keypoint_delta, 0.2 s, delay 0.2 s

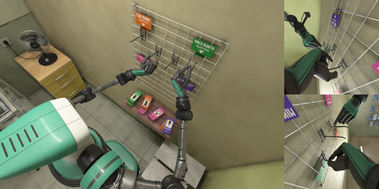R 220 504 456, 49 -61 62, -78 0 62, 0, tips 16 39 124, 16 54 126, 6 45 65, -10 42 57, -22 41 52. L 64 576 595, 48 -62 62, -79 0 62, 23, tips 15 -20 124, 15 -73 126, 6 -43 74, -10 -40 66, -22 -39 59. Base. Camera 1131, 1 85 52, 100 -1 0

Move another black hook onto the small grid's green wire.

R520475497500501501500501501t501508498i501492497m500500500r500500500l500500500 L500499500503499497496499502t500500500i500500500m500500500r500500499l500500500 B500500500
